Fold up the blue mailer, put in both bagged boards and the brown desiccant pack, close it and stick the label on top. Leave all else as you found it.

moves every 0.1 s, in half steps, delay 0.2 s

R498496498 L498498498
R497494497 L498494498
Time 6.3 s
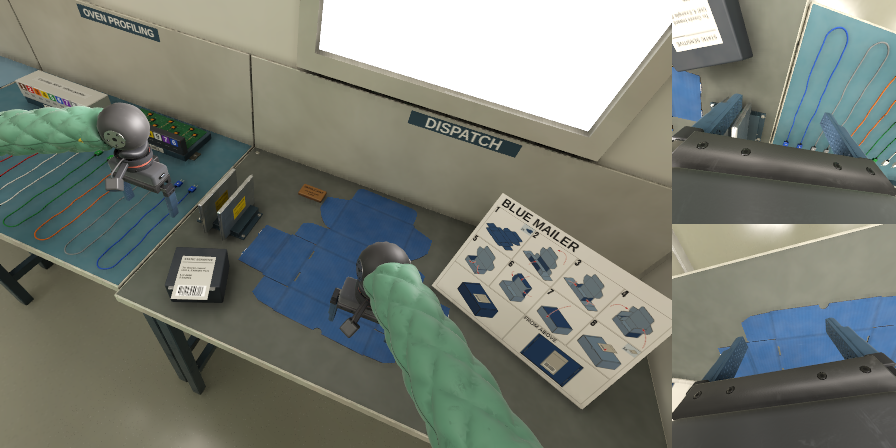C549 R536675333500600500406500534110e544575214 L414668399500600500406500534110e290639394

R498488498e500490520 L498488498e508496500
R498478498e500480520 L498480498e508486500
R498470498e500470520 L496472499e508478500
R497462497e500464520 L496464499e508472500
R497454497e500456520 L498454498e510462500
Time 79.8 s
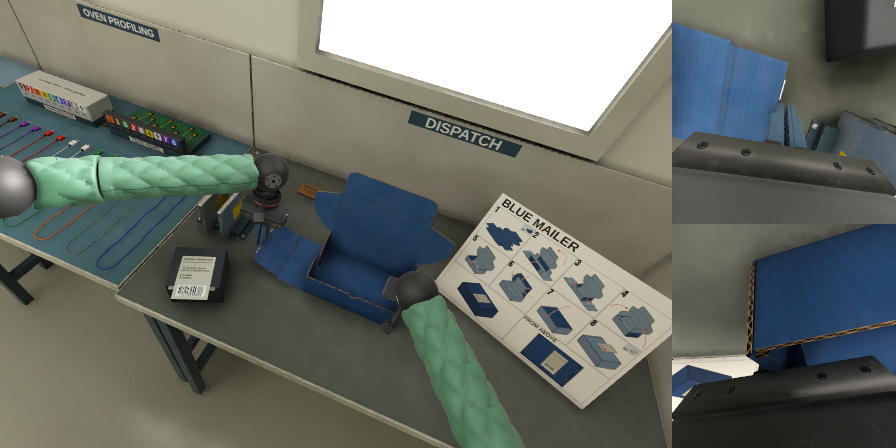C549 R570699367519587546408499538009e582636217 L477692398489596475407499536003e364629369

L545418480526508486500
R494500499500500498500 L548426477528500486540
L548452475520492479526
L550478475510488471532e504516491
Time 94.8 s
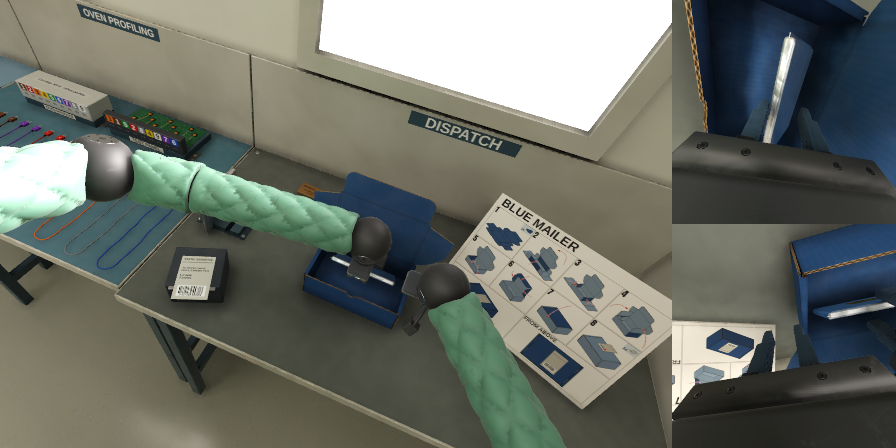C549 R575677357519586547407500538028e591626207 L542687377515593535536462585050e409618371

L494534489492500502500
L495530495494500501506
L496526499495500503500
L496522501
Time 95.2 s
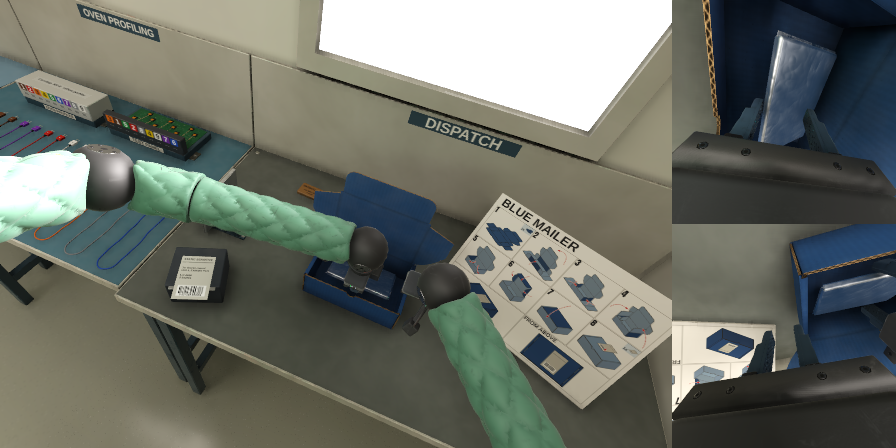C549 R575677357519587546407500538028e591626207 L542694375513595529537468587064e410621369

L498512500498500500500
hold
hold
hold
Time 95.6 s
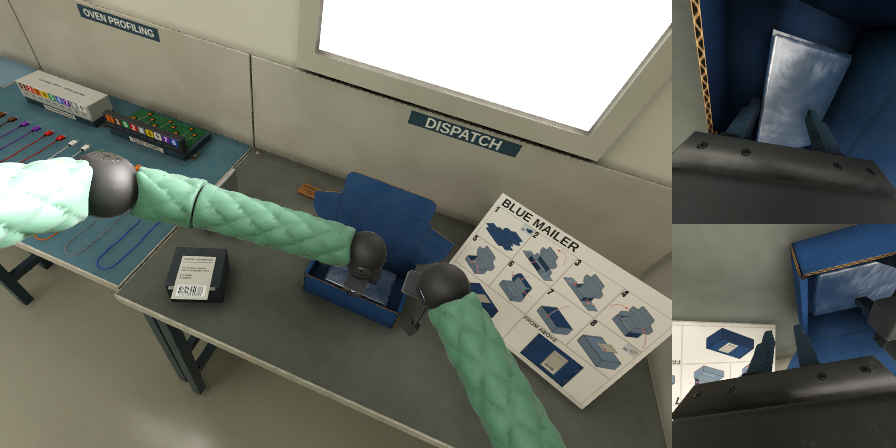C549 R575677357519586547407500538028e591626207 L542699375511596527537471588064e410623368

hold
hold
L496496501
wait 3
L498446502e510474510
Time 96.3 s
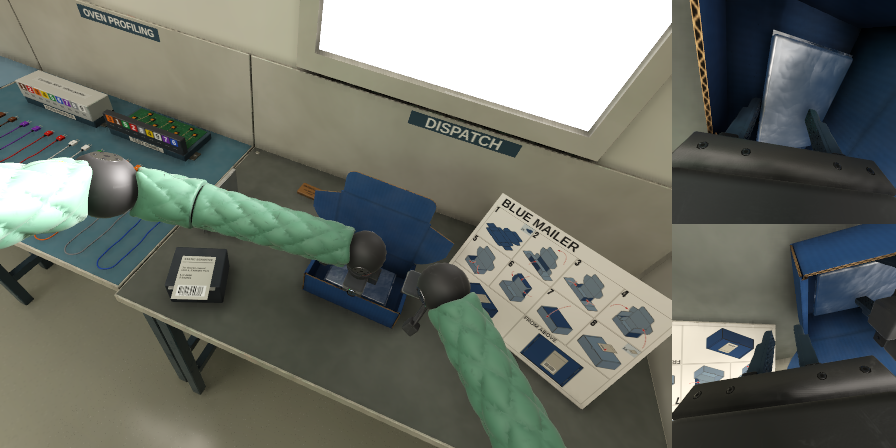C549 R575677357519586546407500538028e591626207 L541699375511596527537470588064e410623368

L497398507500502500500e507452523
L484380514498510502500
L464402514497518505494
L428430517497532507500
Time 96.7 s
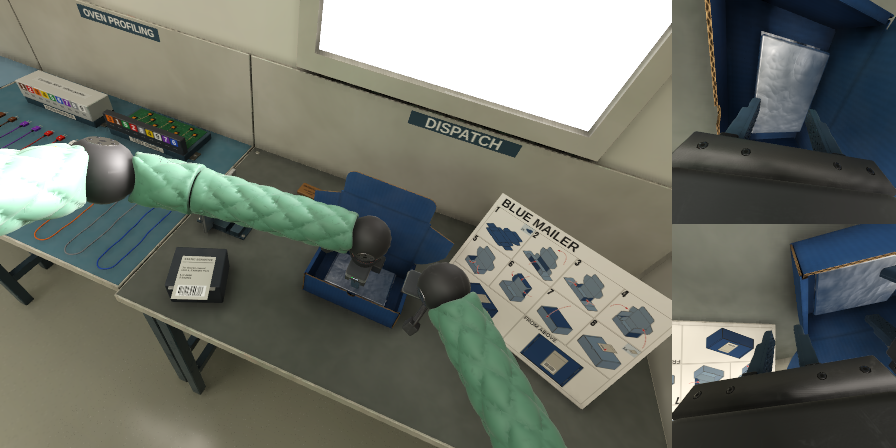C549 R575677357519586547407500537028e591626207 L540680377512596526541471586064e408615373

L396462518496542509496
L379480518496544509500e396470530
L377484518496544509496e393468525
L377488520496544509500e396470518
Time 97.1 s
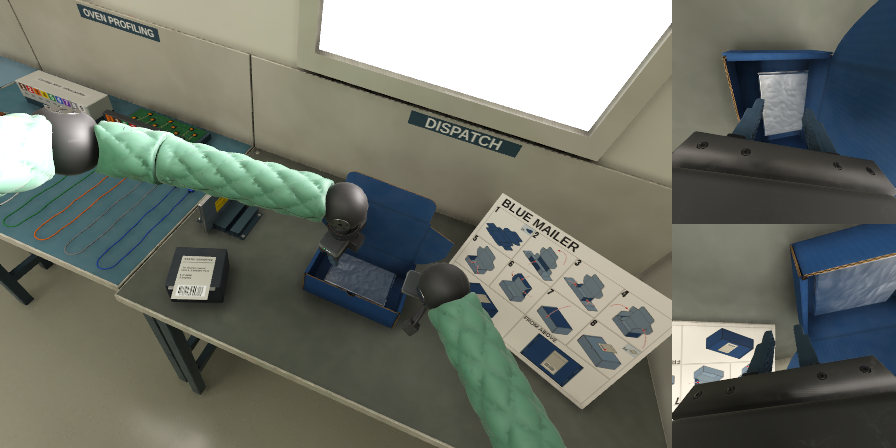C549 R575677357519586546407500537028e591626207 L521672381513597521563476573054e388606380

L381488526496544509496e396468512
L380488534496546509500e399468507
L386486543494546509497e407464504
L389488552494544509500e415462502
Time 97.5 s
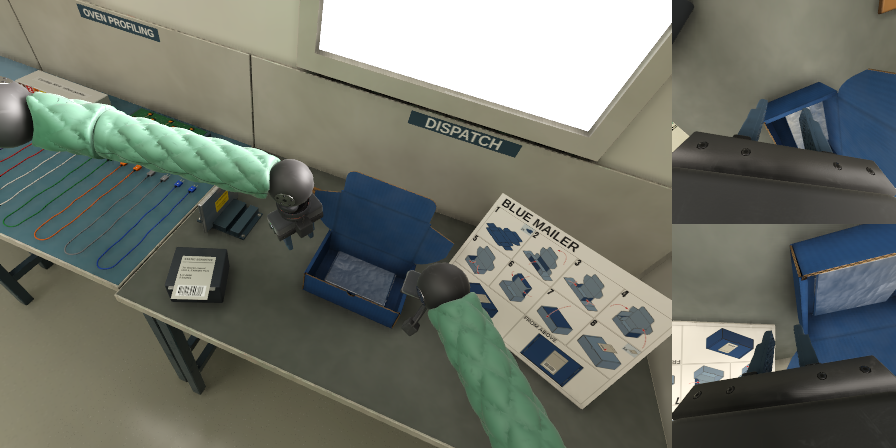C549 R575677357519586547407500538028e591626207 L496670386513598515585482549046e364599384

L394486559496544509496
L400486568496546509500
L408486575496544509496
L410486585496544509500
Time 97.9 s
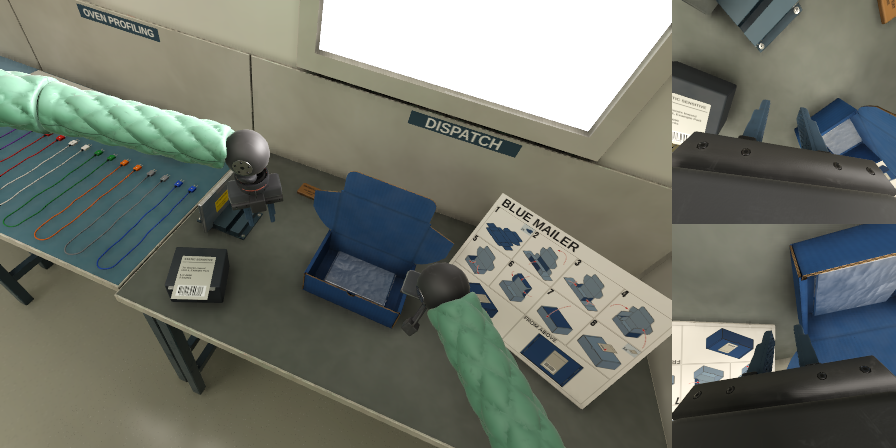C549 R575677357519586546407500538028e591626207 L473668399510599507598489518039e344590383

L414488586496544509496
L418490587498546509500e482476500
L422494584498546511500
L435500569498540509500
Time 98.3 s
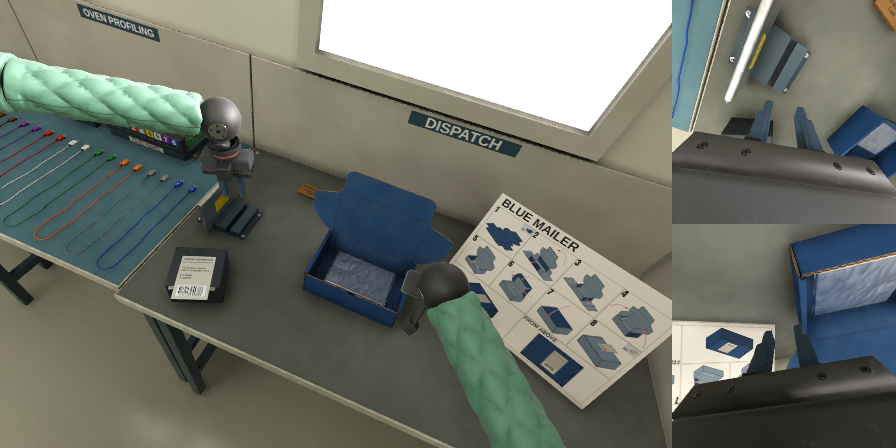C549 R574677357519587546407500538028e591626207 L455666418505600502599496485031e333584381

L458506544497530507500
L478504521499518504500
L493498506500506502497
L500496498502500500497
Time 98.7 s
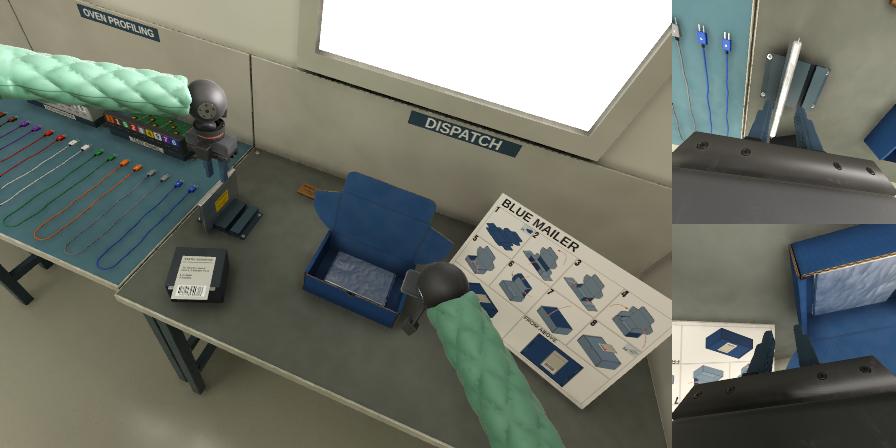C549 R574677357519587546407500538028e591626207 L445667429500600499593500463031e330582381

L501496496502500500497
L501496496500500500497
hold
hold
